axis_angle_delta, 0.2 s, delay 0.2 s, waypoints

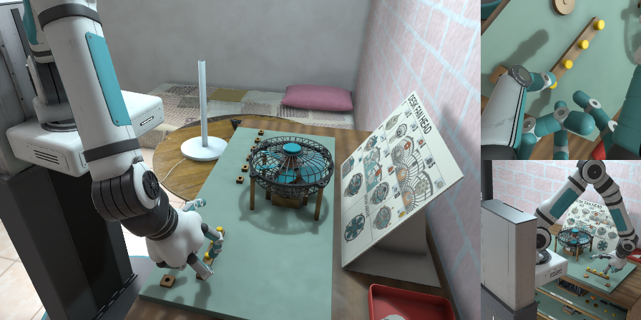R 472 -128 71, 13 43 -89, 99 1 15, 33, tips 0 -24 146, 110 -36 130, 15 20 147, -15 20 147, 20 7 93. Base. Camera 731 -505 567, -35 78 -52, 91 41 0

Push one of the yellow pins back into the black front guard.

position: -0.1 -0.5 -0.4; rotation: -0.90 0.16 0.41 21.9; gripper: 3.3; thumb: 0.0 0.0 0.0; index: 0.1 0.0 -0.1; middle: 0.0 0.1 0.1; ring: 0.0 0.0 0.0; little: 0.0 0.0 0.0
base: 0.0 0.0 0.0
